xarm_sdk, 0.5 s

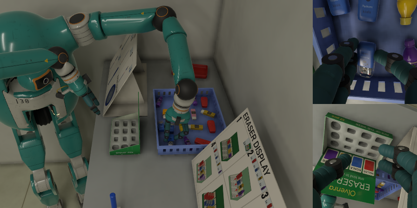R 281 190 150, 15 38 -91, -99 4 -15, 36, tips 0 -27 145, 12 26 146, -12 26 146. L 431 432 38, -10 -14 -98, 52 84 -17, 20, tips 0 20 145, 12 -16 157, -12 -17 157. Base. Camera 1104 35 862, -68 34 -65, 43 90 2
right.set_servo_cartesian([281.0, 190.2, 150.4, -171.0, 22.2, -89.0])
right.set_gripper_position(240)
right.move_thumb(0.0, -26.8, 145.2)
right.move_index(11.5, 25.9, 146.4)
right.move_middle(-11.5, 25.9, 146.4)
left.set_servo_cartesian([431.2, 432.5, 38.0, -170.0, -0.7, 148.3])
left.set_gripper_position(132)
left.move_thumb(0.0, 20.1, 144.6)
left.move_index(11.5, -16.4, 156.8)
left.move_middle(-11.5, -16.6, 157.0)
base.move(0.0, 0.0, 0.0)

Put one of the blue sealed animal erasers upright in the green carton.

right.set_servo_cartesian([280.9, 190.0, 150.4, -170.9, 22.2, -89.0])
right.set_gripper_position(242)
right.move_thumb(0.0, -27.3, 145.1)
right.move_index(11.5, 25.5, 146.5)
right.move_middle(-11.5, 25.5, 146.5)
left.set_servo_cartesian([432.4, 434.5, 88.3, -170.0, -0.8, 148.4])
left.set_gripper_position(33)
left.move_thumb(0.0, 15.4, 143.0)
left.move_index(11.5, -13.2, 155.9)
left.move_middle(-11.5, -13.8, 157.1)
base.move(0.1, 0.0, 0.0)
